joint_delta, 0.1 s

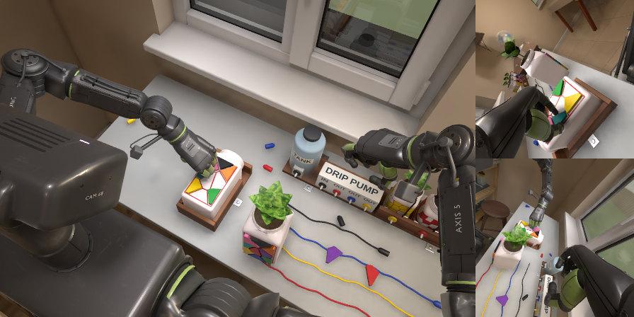R joints 133 74 -121 96 -49 76 128, 423 -338 365, 0 1 -100, 33 94 1, 17, tips 17 24 107, 17 70 108, 6 44 74, -10 40 66, -21 39 59. L joints 84 40 -107 111 93 -35 -45, 390 34 124, 21 -7 -97, 26 97 -1, 8, tips 15 -30 125, 15 -62 126, 7 -44 71, -10 -40 63, -21 -39 57. Torso joints 446. Base. Camera -13 -288 1032, 45 24 -86, 46 -89 0

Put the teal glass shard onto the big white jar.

R500500500500500500500501t500500500m500500500r500500500l500500500 L500500500499500500500504t500503500i500497500m500500501r500500500l500500500 B500500500
